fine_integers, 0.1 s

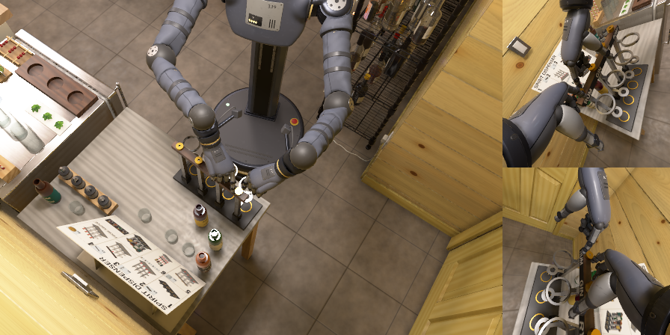R 668 27 283, 1 0 -100, 71 70 0, 74, tips 15 -12 123, 10 109 121, 6 43 74, -10 40 66, -21 39 60. L 677 141 288, 0 0 -100, -47 88 0, 67, tips 15 12 123, 19 -95 127, 6 -44 74, -10 -40 66, -21 -39 60. Base. Camera 1161 194 1463, -41 -7 -91, -26 96 4
66810,2710,28260,12138,28896,-33,7363,1537,-1236,12298,1003,10905,12119,594,4348,7435,-964,4026,6603,-2106,3880,5988,67706,14127,28771,7559,-30457,46,6675,1506,1220,12300,1890,-9536,12668,628,-4372,7419,-1003,-3998,6628,-2103,-3867,6000,0,0,0

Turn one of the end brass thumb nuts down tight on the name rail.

66123,3546,28339,11569,29181,26,7124,1534,-1240,12329,2203,10405,12519,583,4372,7384,-967,4030,6616,-2159,3890,5926,68446,13727,28650,7750,-30431,11,7929,1503,1198,12309,1390,-12136,11567,625,-4377,7500,-1008,-4003,6620,-2104,-3848,6030,0,0,5
